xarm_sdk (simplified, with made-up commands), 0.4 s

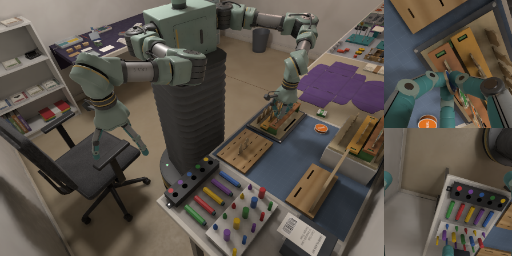R 429 -455 308, 0 0 -100, 0 100 0, 142, tips 0 -82 147, 71 41 147, -71 41 147. L 480 200 111, -4 -6 -100, -97 -23 5, 0, tips 0 9 146, 5 -4 146, -5 -4 145. Base. Camera 947 -486 781, -65 34 -68, 53 84 -9
right.set_servo_cartesian([428.9, -454.9, 307.5, 180.0, -0.1, 180.0])
right.set_gripper_position(850)
right.move_thumb(0.0, -81.8, 146.7)
right.move_index(70.7, 40.8, 146.7)
right.move_middle(-70.7, 40.8, 146.7)
left.set_servo_cartesian([480.0, 200.4, 111.3, 176.9, -2.7, -76.3])
left.set_gripper_position(0)
left.move_thumb(0.0, 9.4, 146.3)
left.move_index(5.5, -4.0, 145.7)
left.move_middle(-5.1, -4.3, 145.3)
base.move(0.0, 0.0, 0.0)

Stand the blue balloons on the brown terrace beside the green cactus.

right.move_index(70.7, 40.8, 146.8)
left.set_servo_cartesian([479.8, 200.7, 110.1, 176.9, -2.7, -76.3])
left.move_thumb(0.0, 0.9, 142.3)
left.move_index(-4.1, 1.5, 139.6)
left.move_middle(3.9, 2.2, 139.3)
base.move(0.1, -0.1, 0.0)
